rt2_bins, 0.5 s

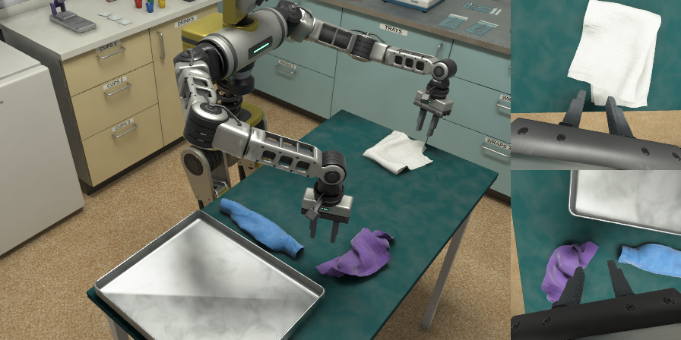R 514 -300 120, 0 1 -100, -95 -31 0, 39. L 533 348 89, -2 -15 -99, -94 33 -4, 34. Base. Camera 881 -1111 1003, -45 64 -62, 81 58 1

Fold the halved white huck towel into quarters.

0 128 128 128 128 128 128 165 141 113 118 141 130 190 176 128 128 128
